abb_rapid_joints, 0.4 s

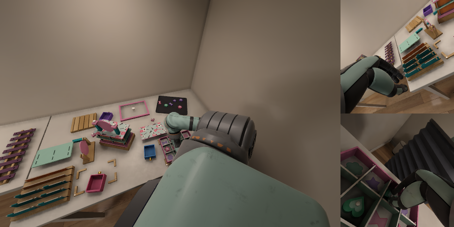R joints -22 49 -5 123 121 -128 -69, 131 -326 21, 0 0 -100, -74 67 0, 2, tips 13 28 105, 14 49 105, 5 36 62. L joints 20 15 8 128 79 -136 44, 423 238 195, 0 0 -100, -93 38 0, 14, tips 13 -26 105, 17 -52 106, 3 -52 106. Torso joints 310. Base. Head -59 46. Camera 64 -69 638, 31 -59 -75, -85 -52 5
T_ROB_R: MoveAbsJ [-22.0,48.7,-4.6,122.9,121.1,-128.3,-69.1], vmax, fine, tool0;
T_ROB_R: g_MoveTo 1.6;
T_ROB_R: Set_thumb [12.9,28.4,104.8];
T_ROB_R: Set_index [13.7,48.8,105.5];
T_ROB_R: Set_middle [5.4,36.4,62.5];
T_ROB_L: MoveAbsJ [19.6,14.8,8.4,127.8,79.4,-136.0,44.1], vmax, fine, tool0;
T_ROB_L: g_MoveTo 13.6;
T_ROB_L: Set_thumb [12.9,-26.0,104.9];
T_ROB_L: Set_index [17.4,-52.2,106.0];
T_ROB_L: Set_middle [3.4,-52.3,105.6];
Set_torso [310.1];
Set_base [0.0,0.0,0.0];
Set_head [-58.7,46.4];

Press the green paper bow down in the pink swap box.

T_ROB_R: MoveAbsJ [-22.1,48.5,-4.6,122.9,120.7,-128.2,-69.2], vmax, fine, tool0;
T_ROB_R: g_MoveTo 0.0;
T_ROB_R: Set_thumb [12.9,33.4,104.8];
T_ROB_R: Set_index [13.6,44.7,105.4];
T_ROB_R: Set_middle [5.4,36.4,63.0];
T_ROB_L: g_MoveTo 14.1;
T_ROB_L: Set_thumb [12.9,-25.8,104.9];
T_ROB_L: Set_index [17.4,-52.9,106.0];
Set_head [-58.6,46.4];
